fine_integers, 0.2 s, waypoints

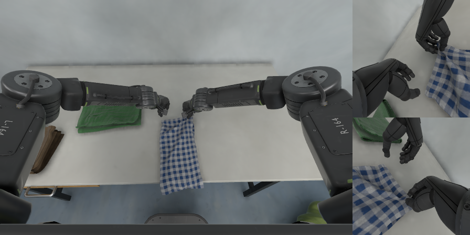R 569 -57 843, -12 -5 -99, 90 41 -13, 0, tips 15 37 102, 18 50 105, 3 49 105, -11 44 102, -23 45 92. L 585 59 858, -3 1 -100, -89 45 4, 29, tips 12 -19 104, 18 -60 105, 3 -60 105, -11 -61 102, -23 -62 92. Base. Head 0 54. Camera 128 0 1454, 58 0 -81, 0 -100 0
56872,-5709,84272,-16581,-25794,1665,0,1485,3740,10192,1836,4983,10511,323,4882,10482,-1101,4399,10219,-2332,4545,9198,58504,5943,85824,16431,-26531,-463,2881,1220,-1872,10403,1802,-6010,10527,327,-6015,10484,-1093,-6059,10198,-2315,-6233,9194,0,0,0,-2,9478

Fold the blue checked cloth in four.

57834,-5787,84592,-16635,-25882,1420,26,1517,4879,9654,1716,3927,10118,371,4437,10254,-1097,4459,10211,-2321,4625,9198,59372,6034,86247,16500,-26648,-174,3558,1220,-1572,10403,1803,-6210,10527,327,-6315,10484,-1093,-6259,10198,-2315,-6433,9194,0,-7,1,-2,9475
